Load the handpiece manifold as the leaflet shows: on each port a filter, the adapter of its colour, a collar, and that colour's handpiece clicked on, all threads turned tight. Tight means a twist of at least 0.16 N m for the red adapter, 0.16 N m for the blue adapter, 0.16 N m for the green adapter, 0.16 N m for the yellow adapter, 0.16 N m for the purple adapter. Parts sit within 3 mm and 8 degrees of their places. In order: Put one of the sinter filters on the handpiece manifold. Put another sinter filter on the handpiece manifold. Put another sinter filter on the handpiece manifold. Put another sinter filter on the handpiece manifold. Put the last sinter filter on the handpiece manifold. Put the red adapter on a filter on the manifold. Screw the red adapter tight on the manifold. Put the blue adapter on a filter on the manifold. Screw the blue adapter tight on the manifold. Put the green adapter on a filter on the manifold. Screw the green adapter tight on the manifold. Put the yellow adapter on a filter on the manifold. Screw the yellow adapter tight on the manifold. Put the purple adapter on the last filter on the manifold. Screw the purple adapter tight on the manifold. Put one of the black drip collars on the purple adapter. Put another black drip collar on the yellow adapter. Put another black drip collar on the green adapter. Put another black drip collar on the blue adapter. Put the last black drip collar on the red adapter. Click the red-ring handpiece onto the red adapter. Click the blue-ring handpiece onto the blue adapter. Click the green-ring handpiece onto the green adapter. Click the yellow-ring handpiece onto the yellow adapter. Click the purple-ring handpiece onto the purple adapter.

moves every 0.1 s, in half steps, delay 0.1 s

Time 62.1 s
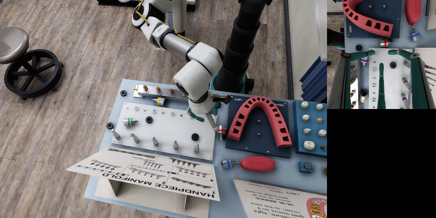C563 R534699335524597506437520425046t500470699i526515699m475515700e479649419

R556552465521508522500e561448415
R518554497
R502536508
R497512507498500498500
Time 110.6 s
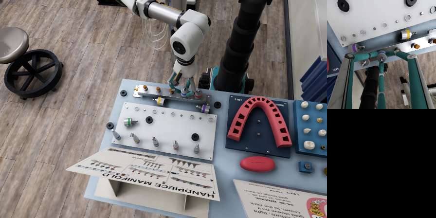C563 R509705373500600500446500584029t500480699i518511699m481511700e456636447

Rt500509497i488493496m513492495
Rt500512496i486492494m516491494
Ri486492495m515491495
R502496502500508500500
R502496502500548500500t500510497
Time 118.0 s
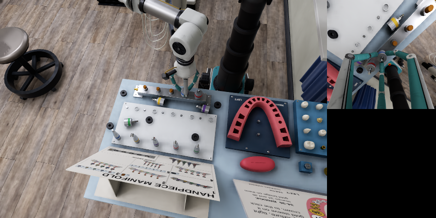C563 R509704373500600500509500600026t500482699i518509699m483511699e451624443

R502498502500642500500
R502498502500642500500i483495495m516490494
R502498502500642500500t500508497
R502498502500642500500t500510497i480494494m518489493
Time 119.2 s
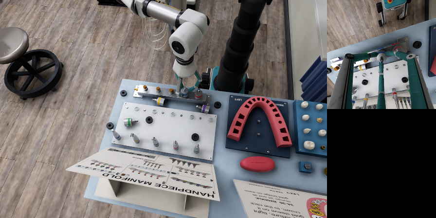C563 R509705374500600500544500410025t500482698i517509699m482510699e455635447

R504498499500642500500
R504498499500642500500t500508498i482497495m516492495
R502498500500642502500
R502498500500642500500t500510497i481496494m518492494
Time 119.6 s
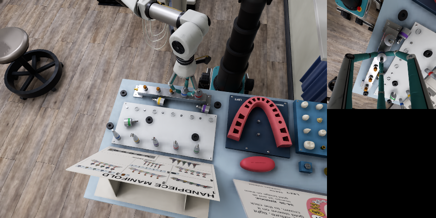C563 R509705374501600500459500409026t500482699i517510699m482509699e457641449

R502498500500642500500
R502498502500642500500t500511497i481494494m519491494e512518508
R502498502500642500500t500512496i480493493m521491493e505510505
R502498500500634500500t500509497i484495495m515493495
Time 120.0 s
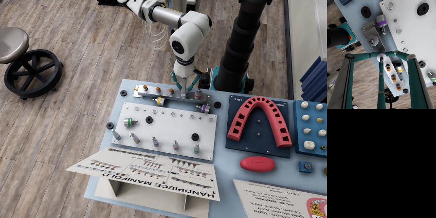C563 R509705374500600500404500472026t500482699i517511699m482510700e461647450

R502498500500600500500t500503499i495498498m505497498
R502498502500558500500t500499500i500501500m499500500
R502494502500512502500t500498500i501501500m499500500
R502490502500476502500t500498500i501502500m498500500
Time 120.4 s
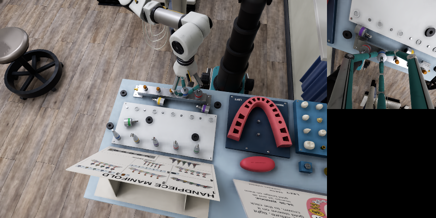C563 R509705373500600500407500536028t500481699i518510699m481511700e463650451

R503486504500432500500t500498500i502502500m498501500
R503486504500396500500e471456496
R503490504500374500500t500499500
R503494504500366500500t500498501
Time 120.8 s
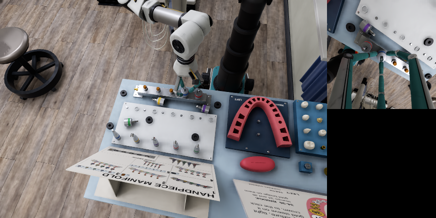C563 R509703374500600500400500505033t500478699i520513699m479511700e461647450

R502496502500366500500
R502496502500366500500
R500496502500366500500i500499500
R500498502500364500500
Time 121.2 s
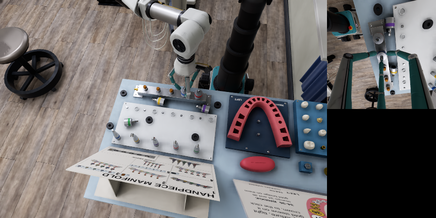C563 R509703374500600500428500430035t500476700i521513700m479512700e457640448

R501498504500364500500
R500498502500366500500
R502498502500366500500
R502498500500366500500
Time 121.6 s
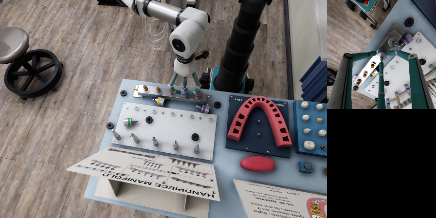C563 R509703374500600500503500400035t500476700i521512699m479512700e455635447

R500498500500366502500
R500498500500366502500
R502498500500364500500
R502496500500364500500e487470496
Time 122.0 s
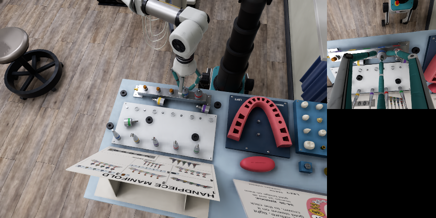C563 R509703374500600500568500427035t500476700i521512699m479512700e453631446

R502496502500366500500
R502496500500366500500
R502498502500366502500
R504498499500364502500
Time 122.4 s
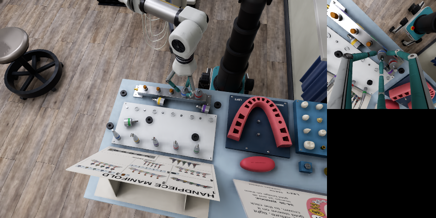C563 R509703374500600500600500501035t500476700i521512699m479512700e451627445

R504498499500364500500
R504498499500366500500
R504498501500366500500
R504498501500370500500t500503500i498499500m503499500
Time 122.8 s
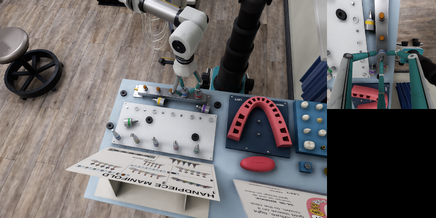C563 R509703373500600500559500581035t500476700i521512699m479512700e451624444

R504504501500392500500t500505500i496498500m505498500
R502510502500420500500t500505500i496498500
R502508502498454500500t500505500i499500500m501500500
Rt500501499i499499499m503499499
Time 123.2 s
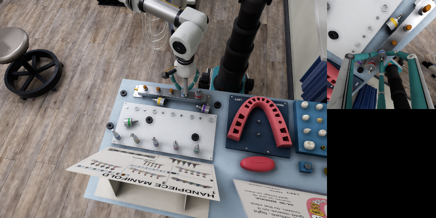C563 R509704373500600500495500600029t500480700i519511700m481511700e450622443

Rt500507498i491493497m511494497
Rt500512496i483488494m519490493
Rt500516495i478486492m524488491
R502500502500508500500
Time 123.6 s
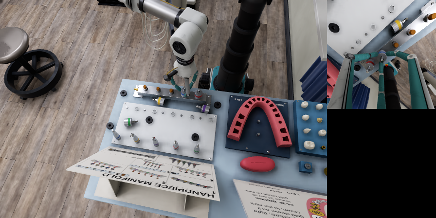C563 R509704373500600500486500599026t500482699i518511699m482510700e450622443

R502500502500548500500
R502498502500596500500t500515495e499502506
R500498502500630500500i478489492m521487492
R500498502500642500500
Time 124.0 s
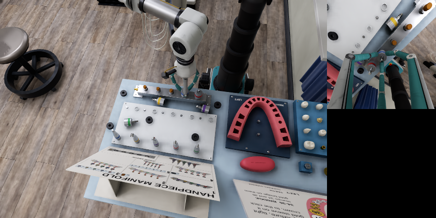C563 R509704373500600500511500599025t500482699i518509699m484511699e450623443

R500500502500642500500
R500498502500644500500
R500500502500644500500i477491492m520486492
R503498504500644500500
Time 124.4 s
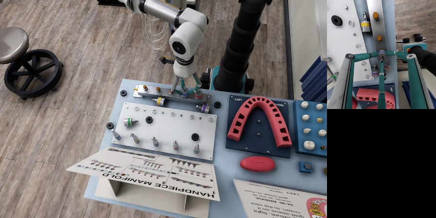C563 R509704373500600500583500556025t500483699i518509699m484511699e451626444

R503498504500644500500
R503498504500644500500
R502500502500644500500
R504500501500644500500
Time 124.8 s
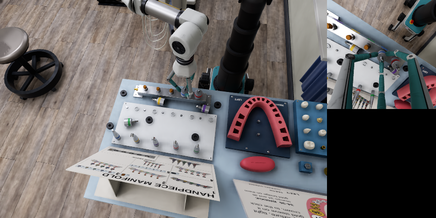C563 R509704374500600500596500472025t500483699i517510699m483510699e453630446

R504500501500644500500e504516511
R504498501500644500500
R504498501500644500500
R504498501498644500500
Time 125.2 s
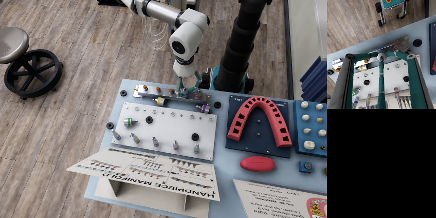C563 R509704374500600500549500413025t500483699i517510699m483510699e454634447

R504498501498644500500
R504498499500644500500
R504500499500644500500
R504500499500644500500
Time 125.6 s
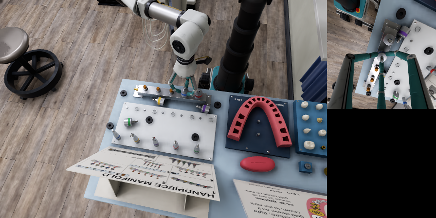C563 R509704374500600500454500411025t500483699i517510699m483510699e457639448

R502498500500644500500
R502498500500644500500e519534513
R502500500500644500500
R502500500500638502500t500511496i483493494m516490494
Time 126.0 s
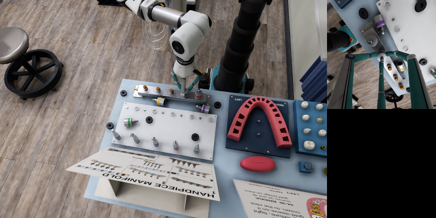C563 R509704374501600500405501468025t500483699i517510699m483510699e461646450

R502498500500604502500t500504499i494497498m506497498
R502498500500560502500t500499500i501500500m499500500
R502494502500512500500t500499500i501501500m499500500
R502490502498474500500t500498500i501501500m498500500
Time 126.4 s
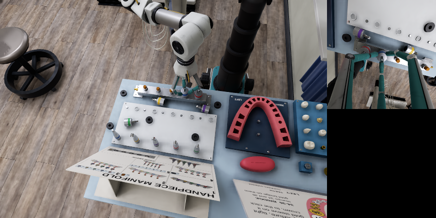C563 R509705373500600500410500544027t500481699i518510699m482511699e465652451

R502488502498428500500t500498500i501502500m498501500
R503486504500390500500t500498500i502501500m498501500
R503490504500366502500i501501500e464448493
R502494502500358500500t500498500
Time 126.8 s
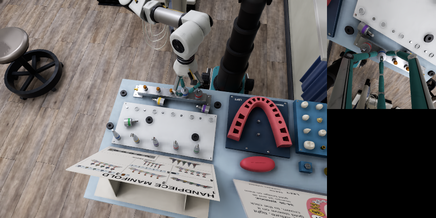C563 R509703374500600500401500512033t500479699i520512699m479512700e462648450

R503496504500356500500
R501496504500356500500t500498500
R503498504500356500500i501500500
R500498502500356500500
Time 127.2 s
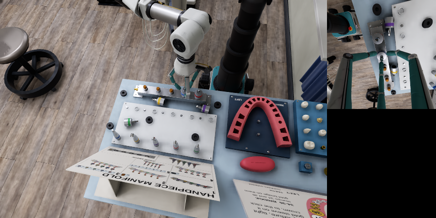C563 R509703374500600500420500440035t500477699i520512699m479512700e458641448

R500498502500356500500
R500496500500356500500
R500498502500356500500
R502500500500360502500t500501501i498498500m503499500
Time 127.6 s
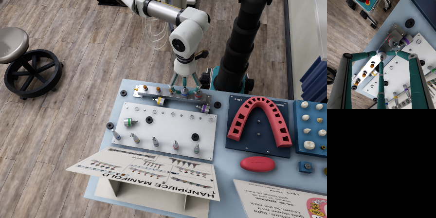C563 R509703374500600499507499400036t500476699i521512699m479512700e455635448

R500506502500384502500t500504501i496497500m505498500
R502512502500416500500t500504500
R502510502500454500500t500506500i496498500m505497500
R502506502t500506500i499500500m501500500
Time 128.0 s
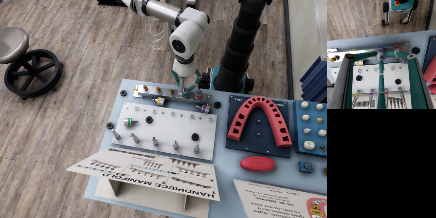C563 R509704374500600500572500431030t500479700i519511700m482510700e453632447

Rt500501500i498499499m503499499
Rt500506497i489494496m511494496
R504500501500500500500t500512495i481489493m519489493
R502500502500508500500t500519493i474485490m527485489
R502498502500546500500t500525490i466481485m534482484
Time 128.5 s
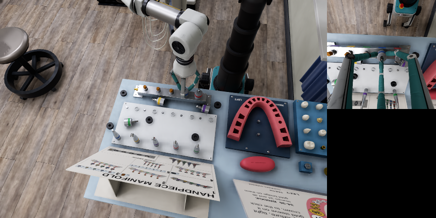C563 R509705374500600500578500437026t500482699i518510699m482509699e453632447

R505498503500590500500t500525490i465481484m535482484e502508508
R505498503500622500500
R507498503500634500500i464481484m535483484
R506498501500636500500
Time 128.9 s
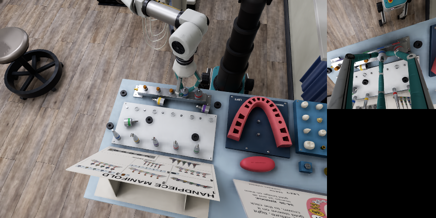C563 R509705374500600500544500410024t500483698i518510699m483508699e454634447

R506498501500632500500
R506498499500606500500
R504498499500576500500
R504498499500556500500i464481483m536483483
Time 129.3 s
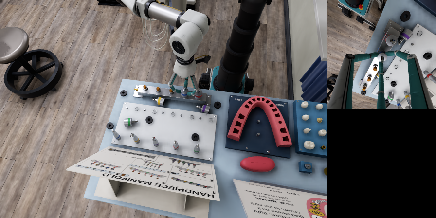C563 R509705374500600500468500405024t500484698i518510699m483509699e456638448

R504498499500548500500
R504498499500546500500
R504498499498544500500m536484483
R504498499498544500500
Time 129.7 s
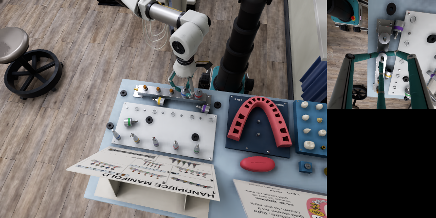C563 R509705374500600500442500419024t500484698i518510699m483509699e458641449

R504496497500544500500
R504496497500546500500
R502498498500546500500
R502498498500546500500t500523492m537485484e501502506
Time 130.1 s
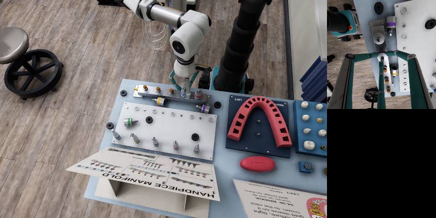C563 R509705374500600500420500440024t500484698i518510699m483509699e459643449

R502498498500544500500i464482484
R502496498500544500500
R502496498498544500500
R502498498498546500500i462485484m535482484
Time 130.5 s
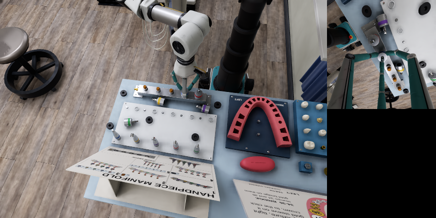C563 R509705374500600500407500464024t500484698i519509699m485511699e460644450

R501498496498546500500
R502498498500546500500i460488484m534479484
R500496498500546502500i459489483m532477484
R500498498500546502500i459492483m531475484
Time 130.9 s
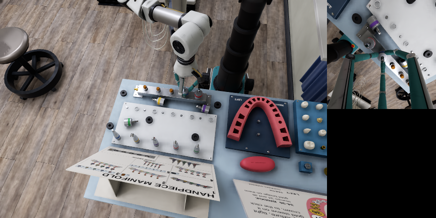C563 R510705374500600500400500492024t500484698i520506699m486514699e461647450

R500498498500546500500i458494483m530473483
R500498498500546500500i458495483m530472483
R498498500500544500500i457496483m529471483
R500498500500536500500i457498483m528470483
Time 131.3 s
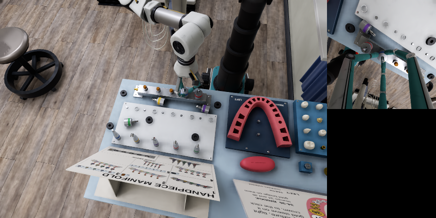C563 R510705374500600500402500519024t500484698i520505699m487515699e464650451

R498498500500526502500i456499483m528468483
R498498502500518502500
R502498502500494500500t501521492i455500483m527467483
hold
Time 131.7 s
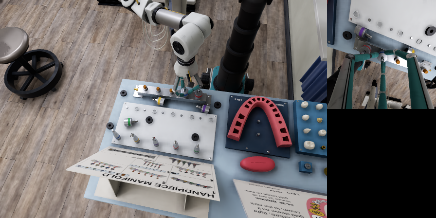C563 R510705373500600500407500536024t500484698i519505698m486515699e465652451

Rt501521493i455501483m527466483
R503498504500500500500
hold
Rt501513496i475493491m520483491
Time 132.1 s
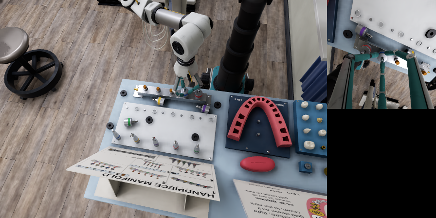C563 R510705373500600500405500531024t500484698i518507699m484513699e465651451

Rt500504499i505491501m503498499
R499498496498500500500t500499500i532497511m497508502
Rt500497500i531500510m495511502
R495500495498498500500t500497500i531501510m496508501
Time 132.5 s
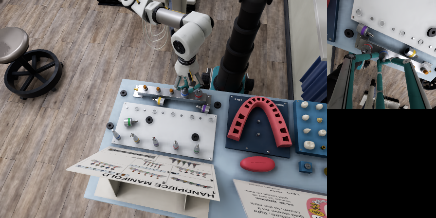C563 R511705374501600500405501532018t500485698i489508689m483504698e465651451

R499502494t500498500i529503509m499507500
R500496492t500498500i534504510
R500486492500502500500i539506511
R496470491500500500500i543506511m499501500
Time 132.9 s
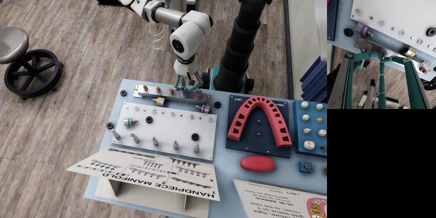C563 R510704375501600500405501531021t500480698i495507690m481515699e464651451

R485452485498494502500t500492500i545513508m494502500e479466484
R463444477499484506500t500491501i520508501m493501500e461440479
R423446462500470510500t500492501i494502499e447412478
R390462448501458514500i485497499m498499500e450410481
